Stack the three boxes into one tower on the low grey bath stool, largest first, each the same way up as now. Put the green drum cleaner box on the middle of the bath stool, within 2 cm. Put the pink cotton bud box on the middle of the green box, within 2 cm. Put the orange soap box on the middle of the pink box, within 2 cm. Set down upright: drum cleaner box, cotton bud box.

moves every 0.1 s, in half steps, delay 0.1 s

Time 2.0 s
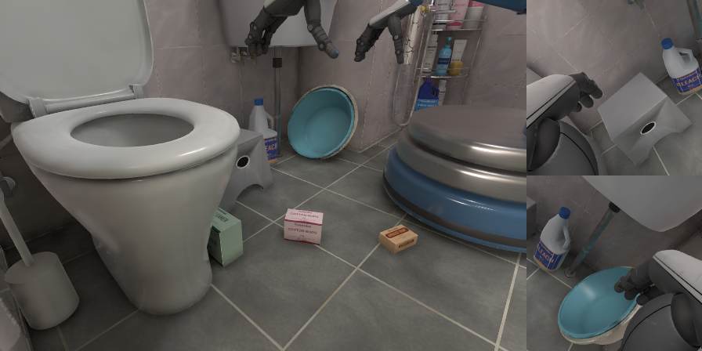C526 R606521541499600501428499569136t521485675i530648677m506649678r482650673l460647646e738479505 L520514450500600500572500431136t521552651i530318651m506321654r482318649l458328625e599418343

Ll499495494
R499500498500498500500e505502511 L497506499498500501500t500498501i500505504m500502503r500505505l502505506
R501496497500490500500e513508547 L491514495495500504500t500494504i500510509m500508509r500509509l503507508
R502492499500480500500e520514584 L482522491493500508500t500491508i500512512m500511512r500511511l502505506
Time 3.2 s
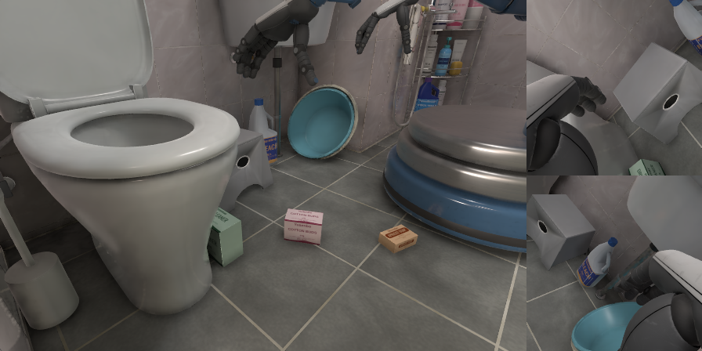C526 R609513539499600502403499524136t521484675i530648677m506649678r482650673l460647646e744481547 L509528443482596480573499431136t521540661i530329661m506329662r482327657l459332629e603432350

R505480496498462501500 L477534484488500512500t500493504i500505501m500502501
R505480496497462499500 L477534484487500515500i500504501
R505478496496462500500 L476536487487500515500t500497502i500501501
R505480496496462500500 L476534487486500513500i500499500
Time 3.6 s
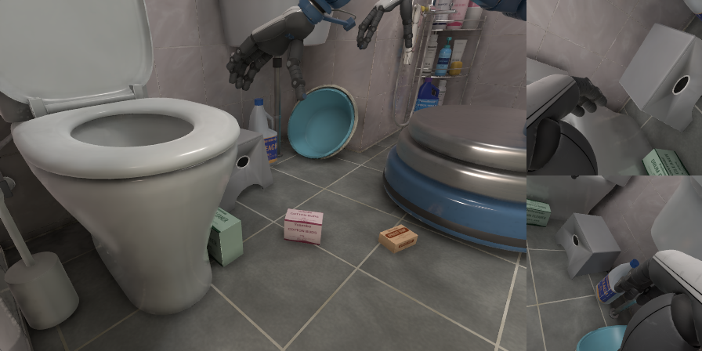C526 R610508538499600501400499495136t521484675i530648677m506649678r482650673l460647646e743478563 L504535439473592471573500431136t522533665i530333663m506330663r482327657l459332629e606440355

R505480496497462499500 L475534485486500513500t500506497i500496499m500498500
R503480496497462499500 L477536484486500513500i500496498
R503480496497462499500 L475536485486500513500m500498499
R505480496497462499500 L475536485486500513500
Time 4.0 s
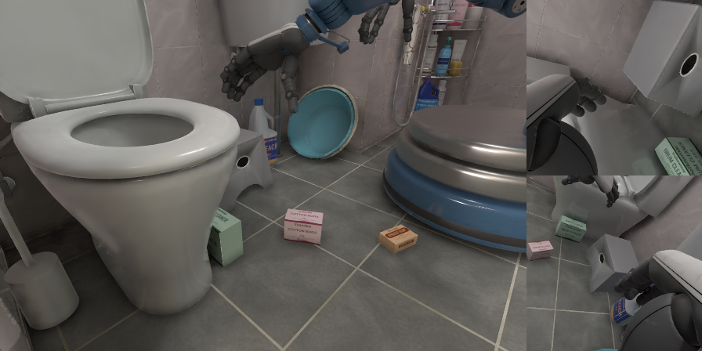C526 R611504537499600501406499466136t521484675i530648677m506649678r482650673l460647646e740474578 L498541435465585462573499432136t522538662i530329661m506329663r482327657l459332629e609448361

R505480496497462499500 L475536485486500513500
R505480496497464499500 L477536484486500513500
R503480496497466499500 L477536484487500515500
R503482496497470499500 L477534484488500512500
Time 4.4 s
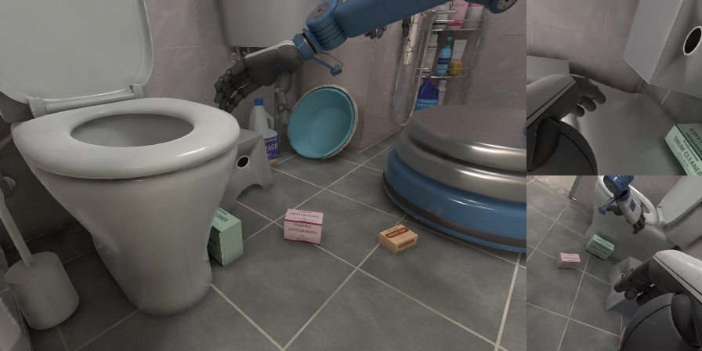C526 R613499535499600500419499441136t521484675i530648677m506649678r482650673l460647646e734469591 L492548431457577453573499432136t522539662i530328661m506328662r482327657l459332629e613456369

R501486497497474499500 L478532486488500512500
R501490497499480498500 L482526491490502511500
R499496498499490498500 L493518495
hold
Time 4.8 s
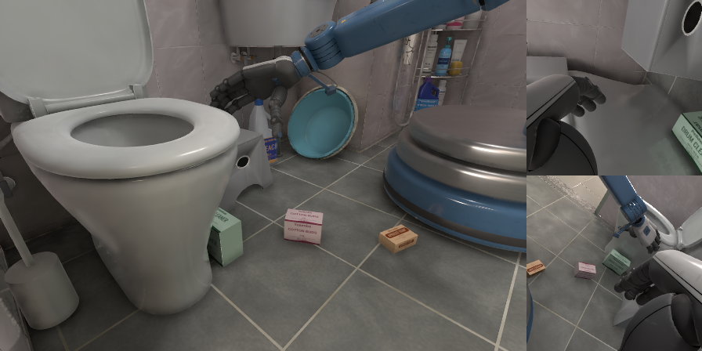C526 R614496535499600500431499428136t521484675i530648677m506649678r482650673l460647646e729466598 L488554429451570448573500431136t522539662i530328661m506328662r482327657l459332629e616463377

hold
hold
hold
hold
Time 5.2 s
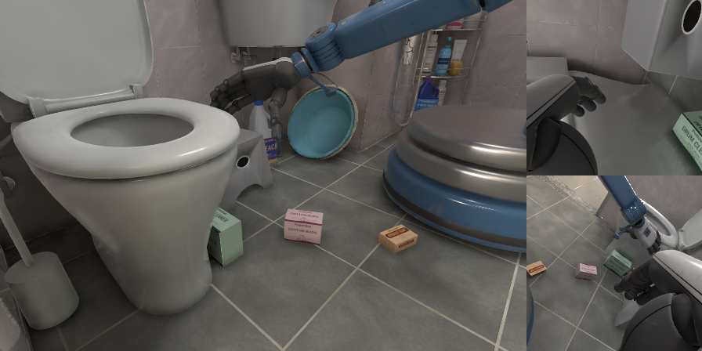C526 R614496535499600500431499428136t521484675i530648677m506649678r482650673l460647646e728465598 L488554428450569448573500431136t522539662i530328661m506328662r482327657l459332629e616463378

R496502500 L497506499
hold
L498504501
hold
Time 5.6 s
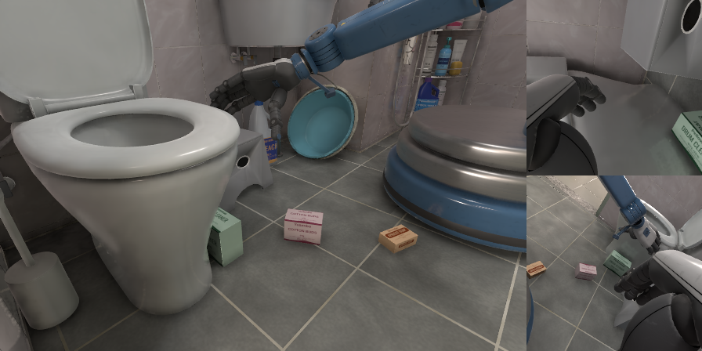C526 R613496535499600499431499428136t521484675i530648677m506649678r482650673l460647646e728465598 L488554428450569448573500431136t522539662i530328661m506328662r482327657l459332629e616463378

hold
R500504500
R498512501e504510500 L500512500e496506495
R498524501e504522500 L500524500e496520495
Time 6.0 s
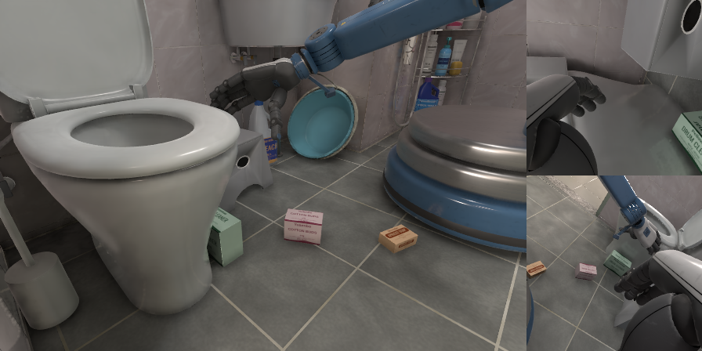C526 R613497535499600500431499428136t521484675i530648677m506649678r482650673l460647646e728465598 L488554429450569448573500431136t522539662i530328661m506328662r482327657l459332629e616464378

R497534499e503534501 L497538499e499534498
R498544501e504538500 L497546499e501542502
R498554501e508542498 L498556501e503546507
R500550500e506540499 L500552500e503544505
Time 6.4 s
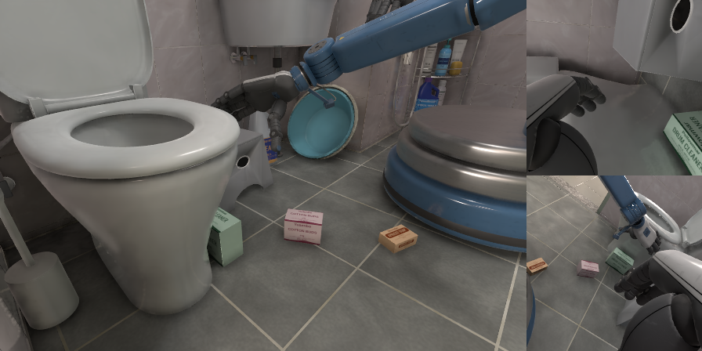C526 R613505535499600500431499428136t521484675i530648677m506649678r482650673l460647646e728472598 L488563428450569448573500431136t522539662i530328661m506328662r482327657l459332629e616470378

R499542498e505538502 L500544500e502540499
R497540499e504538503 L499542498e501538497
R498538501e503540501 L500540500e501538497
R498538501e503540501 L500540500e501540497
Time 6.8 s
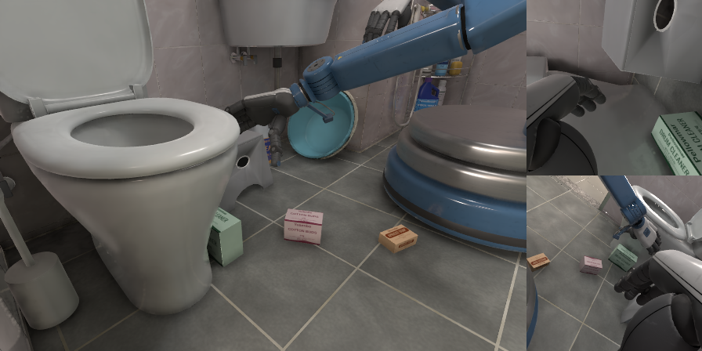C526 R613515535499600500431499428136t521484675i530648677m506649678r482650673l460647646e729481597 L488573428450569448573500431136t522539662i530328661m506328662r482327657l459332629e616479378

R497540499e503540501 L500540500e502540499
R497542499e503540501 L497542499e500540500
R498542501e503540501 L498544501e500540500
R498542501e503540501 L500544500e499540498
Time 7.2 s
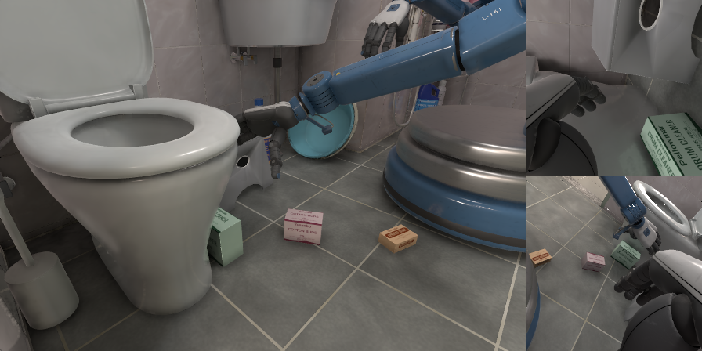C526 R613524535499600499431499428136t521484675i530648677m506649678r482650673l460647646e729490597 L487581428450569448573500431136t522539662i530328661m506328662r482327657l459332629e616488378

R498542501e503540501 L500544500e502540499
R500540500e503540501 L499542498e502540499
R500534500e502540504 L500536500e500538496
R497522499e499532503 L500524500e498528492
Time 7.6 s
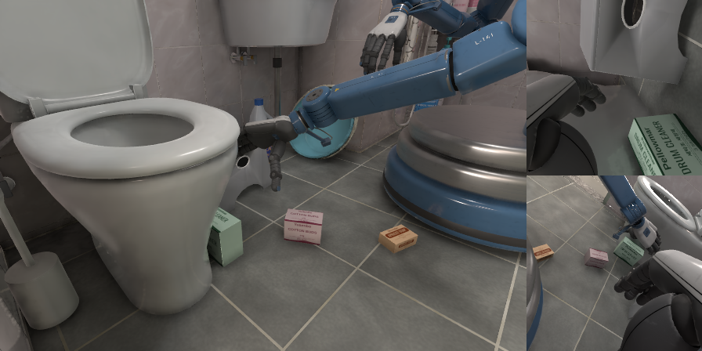C526 R613532535499600499431499428136t521484675i530648677m506649678r482650673l460647646e729499597 L488590428450569448573500431136t522539662i530328661m506328662r482327657l459332629e616497378

R497510499e499514503 Le499512494
Re503502501
hold
hold
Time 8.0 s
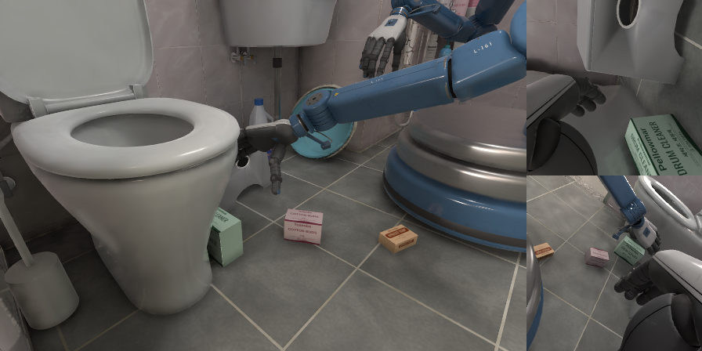C526 R613534535499600499431499428136t521484675i530648677m506649678r482650673l460647646e728503598 L488591428450569448573500431136t522539662i530328661m506328662r482327657l459332629e616501377

hold
L486516507t500498501i500503502m500502502r500502502
L468532511i500502501m500501500r500503503l501503503
R498502501 L456548510t500493503i500504501m500502500
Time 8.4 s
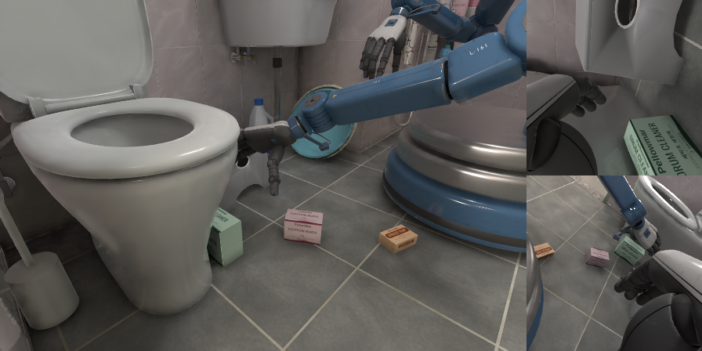C526 R613534534499600500431499428136t521484675i530648677m506649678r482650673l460647646e728503598 L485593429450569448573500431136t522538662i530330662m506329663r482328658l459332629e615501378

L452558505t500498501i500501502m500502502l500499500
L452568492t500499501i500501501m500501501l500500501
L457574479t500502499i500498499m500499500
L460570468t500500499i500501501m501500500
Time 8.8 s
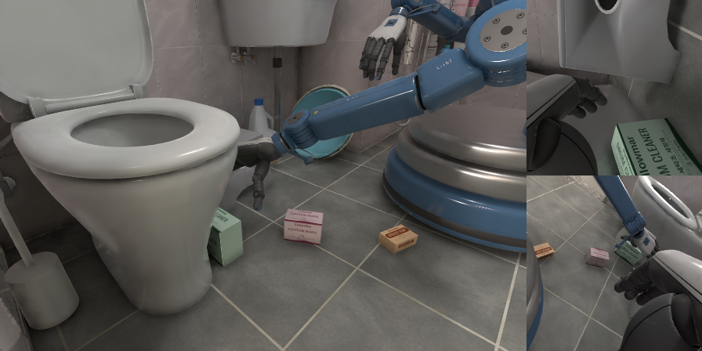C526 R613534535499600500431499428136t521484675i530648677m506649678r482650673l460647646e728503598 L475606429451569447573500432136t521535664i529332663m506331664r482330659l460334631e607506390

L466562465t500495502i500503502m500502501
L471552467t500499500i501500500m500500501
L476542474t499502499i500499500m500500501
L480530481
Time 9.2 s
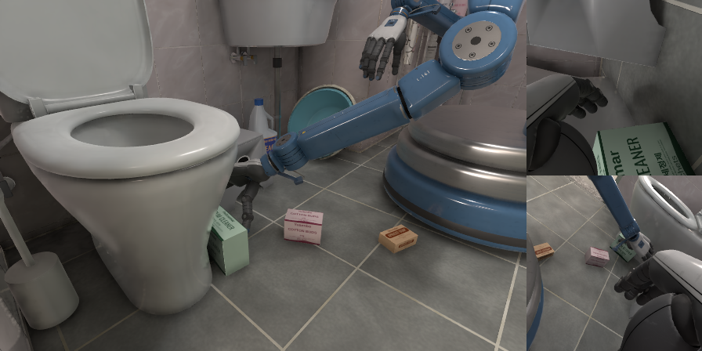C526 R613534535499600500431499428136t521484675i530648677m506649678r482650673l460647646e728503598 L468618422451569447573500431136t522533664i530332664m506331664r482330659l460335632e602510401

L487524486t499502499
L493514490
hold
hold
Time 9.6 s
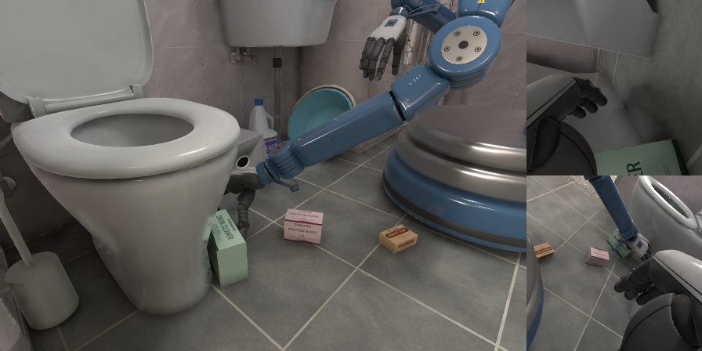C526 R613534535499600500431499428136t521484675i530648677m506649678r482650673l460647646e728503598 L465622419451569448573500432136t521536663i529331664m506331665r482330659l460335632e599511407

L500504500
L501502502t500502499i500499498m500499498r500498498l500498498
L508490507t500504498i500497497m500497497r500497497l499497497
L515476513t501503499
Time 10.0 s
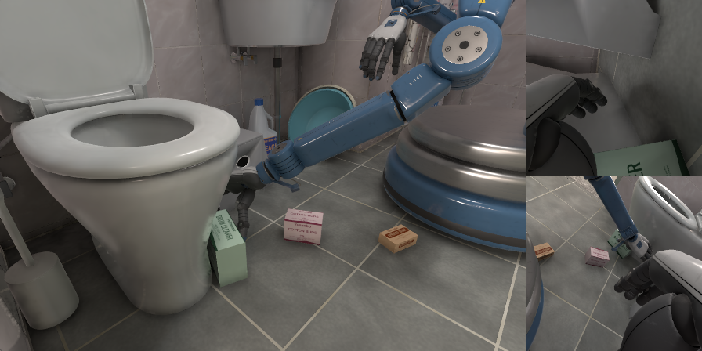C526 R613534535499600499431499428136t521484675i530648677m506649678r482650673l460647646e728503598 L466621420450569448573500431136t520538662i530331663m506330664r482329658l460334631e599511407

L529462515499504498500r500499499
L543450511499508498500e530470410
L559446489500514500500e541458392
L568450465500520500500t500499500
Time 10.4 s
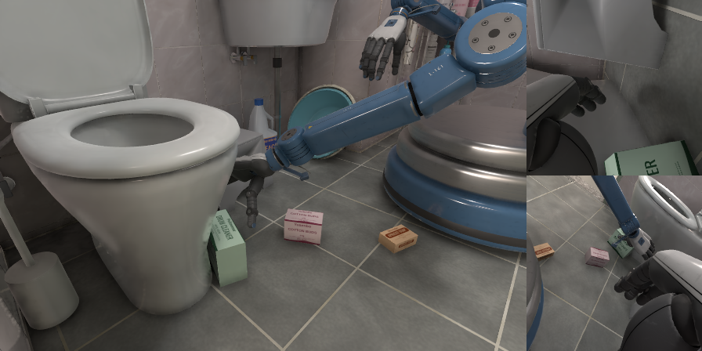C526 R613534535499600499431499428136t521484675i530648677m506649678r482650673l460647646e728503598 L473611422448569450570500428136t521540662i530328661m506328662r482328657l459332629e604507393

L568462439499526498500
L562476422499530498500
L552490418500528500500
L541500423500522500500
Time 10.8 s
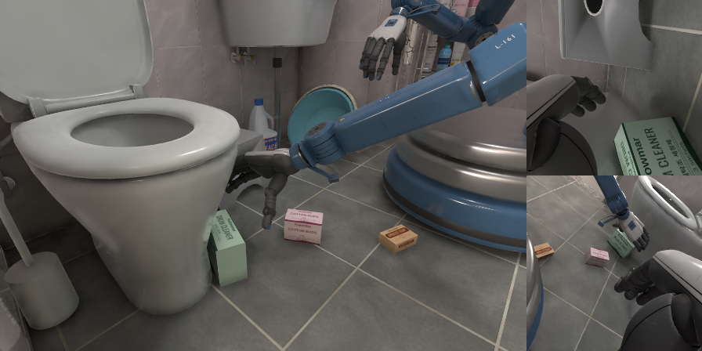C526 R613534535499600499431499428136t521484675i530648677m506649678r482650673l460647646e728503598 L487603409439569461554500416136t522537663i530328661m506328662r482328657l459332629e615495370

L533506433499518498500
L523506447499514498500
L511506468
hold
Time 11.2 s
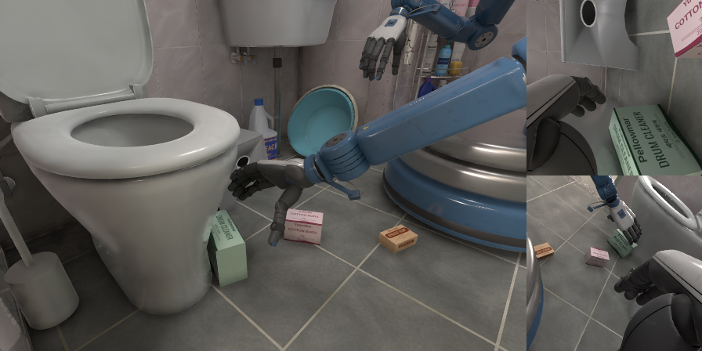C526 R613534535499600499431499428136t521484675i530648677m506649678r482650673l460647646e728503598 L494603397435570470542500409136t522537663i530328661m506328662r482328657l459332629e625491364

hold
hold
L500502500
hold
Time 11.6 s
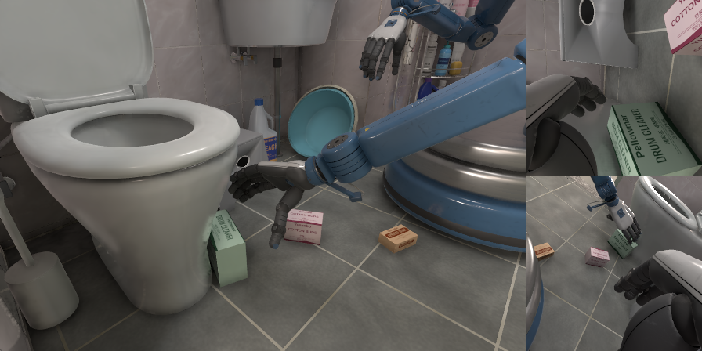C526 R613534535499600500431499428136t521484675i530648677m506649678r482650673l460647646e728503598 L494603397435570469543500410136t522537663i530328661m506328662r482328657l459332629e626491364

L495506507500502500500t500499501i500503503m500503503r500503503
L483510524t500497501i500502501m500501500l501503503
L469514541500502500500t500499500i500502501m500501500r500501501l500498498
L455518555500502500500i500502501m500501500r500501500l500500501
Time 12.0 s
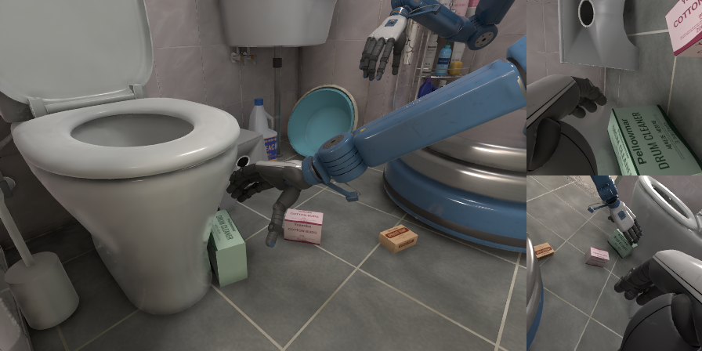C526 R613534535499600500431499428136t521484675i530648677m506649678r482650673l460647646e728503598 L491604400434569470542500409136t522535664i529331663m506329663r482330659l459333630e624492365

L445526553500502500500t500501499i500501501m500502502l500502502
L435536540t500501500l501503503
L431544518501502497500
L434548496
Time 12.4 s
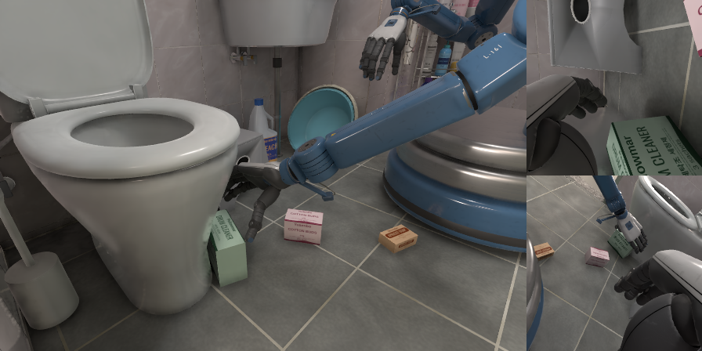C526 R613534535499600500431499428136t521484675i530648677m506649678r482650673l460647646e728503598 L478610410434569470541500409136t522535664i529332664m506331664r482331659l460334631e612498374

L445548482502502499500t502500500
L460552481t507499500
L469550486t513499500
L477548489t517499501
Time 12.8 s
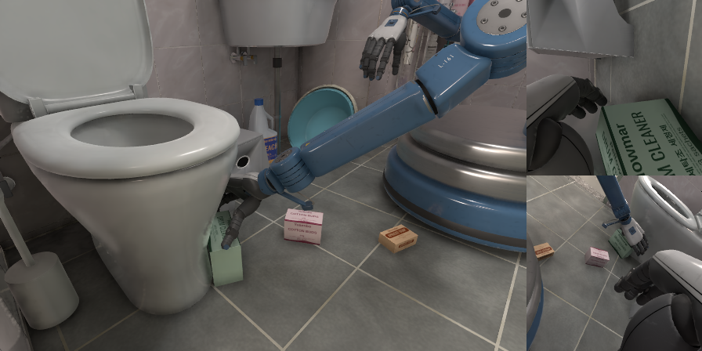C526 R613534535499600499431499428136t521484675i530648677m506649678r482650673l460647646e728503598 L467617407435568466542494409136t504534662i529332664m506331664r482331659l460334631e600502386

L483542493t524502501
L488536488t529503501
L486530485t537501502
Lt541499502
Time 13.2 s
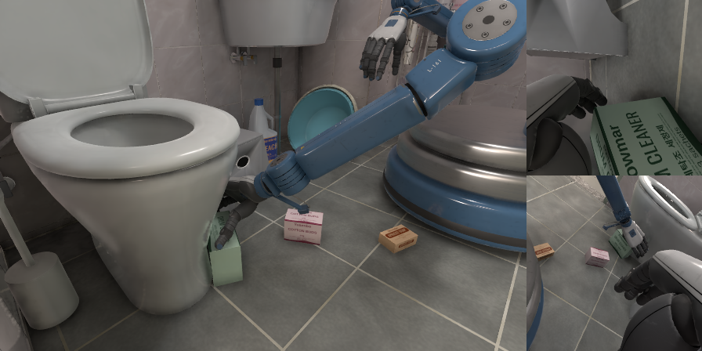C526 R613534535499600499431499428136t521484675i530648677m506649678r482650673l460647646e728503598 L466619408434567466540493409136t496536660i529332664m506331664r482331659l460334631e597504391

Lt544498502
L492522479t544502501i500497498m500497498r500497498l499497498
L500508482t544502500
L512492483521498501500t544502499
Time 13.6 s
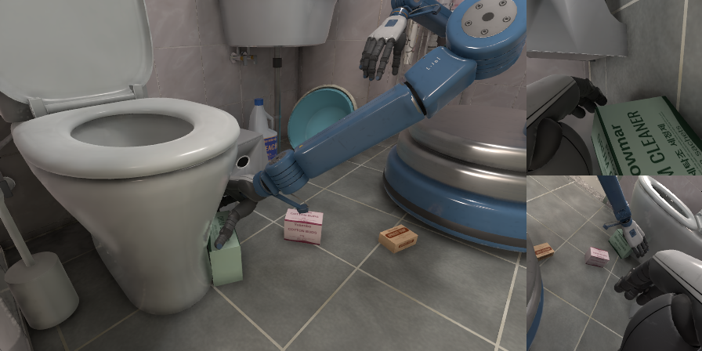C526 R613534535499600499431499428136t521484675i530648677m506649678r482650673l460647646e728503598 L465618408434567466539491408136t502536661i529330662m506330663r482329658l459332630e596503390

R499500498500498500500 L533476486521502501500t539502498
L558466492521506503500t539503496l500499499
L573462485520506504500t532504495
L576468479517506503500t524506494
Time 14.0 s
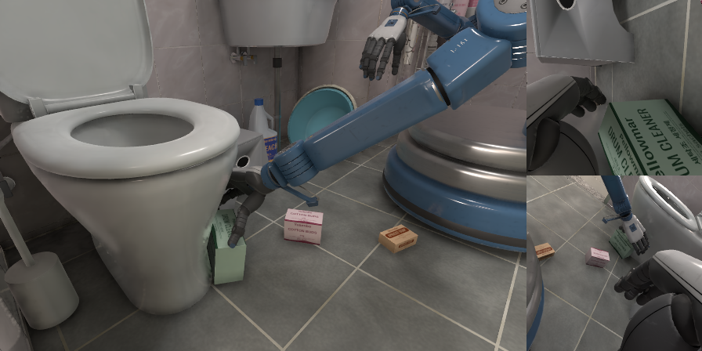C526 R613534535499600499431499427136t521484675i530648677m506649678r482650673l460647646e728503598 L473610406434569470536493407136t529534664i529329662m506328662r482328657l459333630e600496376

R498502501 L567476479512508503500t519506494e596504478
R496502502 L552484484511508504500t508508494e580508491
L544488486506506504500t489506499e562502490
L531492490504504503500t484503500e543500493
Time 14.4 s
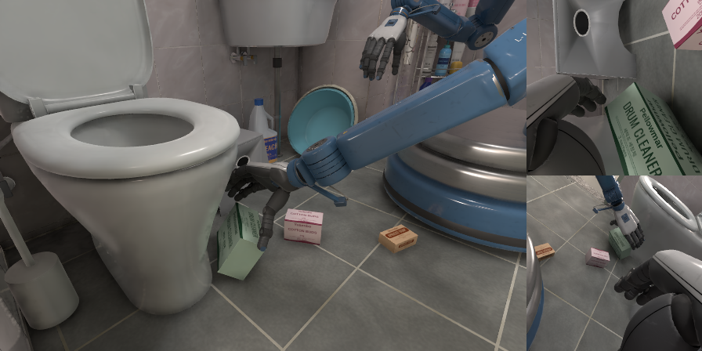C526 R613534535499600499431499428136t521484675i530648677m506649678r482650673l460647646e728503598 L487605402432570478530499405136t545538662i529329662m506328662r482328657l459332630e615492366

R500502500 L515498495t485502500e525500497
Lt485501500e511502499
hold
hold
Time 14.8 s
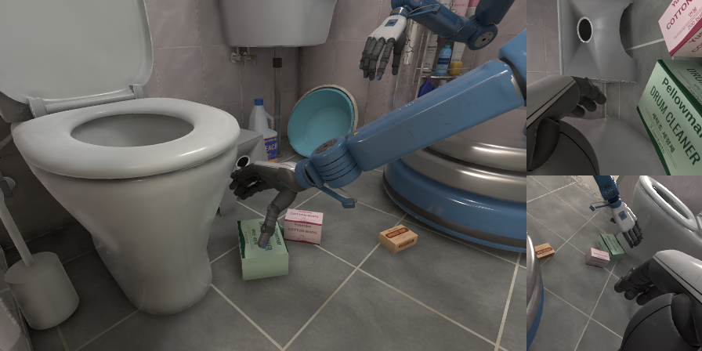C526 R613534535499600499431499428136t521484675i530648677m506649678r482650673l460647646e728503598 L490604401431569480529500404136t525540662i529329662m506328662r482328657l459332630e621492365

L509516505501504493500t498496501i500503502m500503502r500503502l501502502
L517532512503508488500t499497501m500501500
L525548519503512483500t499499500m500501501r500501501l500502502
L531560523504514480500t500498500r500500501e461498507
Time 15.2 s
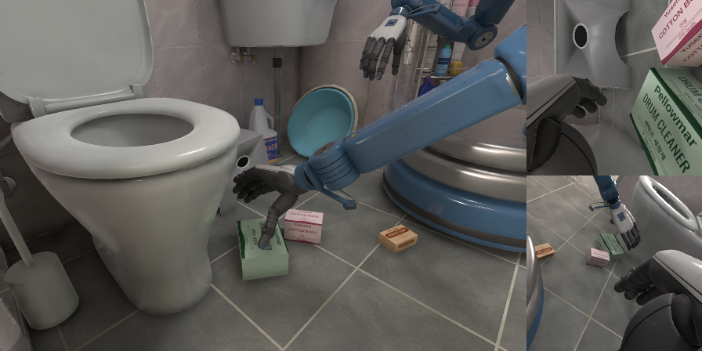C526 R613534535499600499431499428136t521484675i530648677m506649678r482650673l460647646e728503598 L492608403434573483525500403136t521537663i529331663m506330663r482330659l460334631e618491364

L531568518506510480500t500494503i500503501m500502501r500500501e464506517
L527570514506506480500t501500500i501500500m500501500e465512524
L517564507504504485500t501501499m500501501
L511556504500502491500
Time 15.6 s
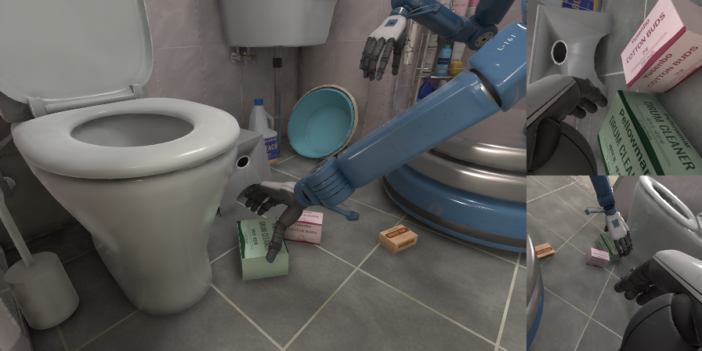C526 R613534535499600500431499428136t521484675i530648677m506649678r482650673l460647646e728503598 L499623407444582490518500402136t521534664i530333664m506331664r482330660l460334632e610493368

L507544501
L502532499
L500518500501498497500t500503499
Lt501504499
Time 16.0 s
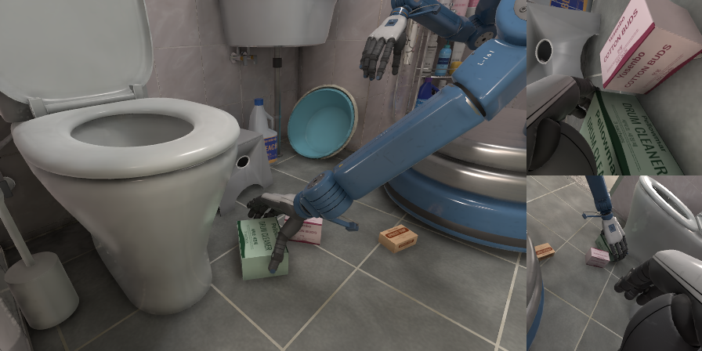C526 R613534535499600499431499428136t521484675i530648677m506649678r482650673l460647646e728503598 L501631407446583490517499402136t520533664i530332664m506331665r482330660l460334632e607497375

L499508503502500499500i499500500
Lt503502499
hold
Lm500502501r500503502l500503503
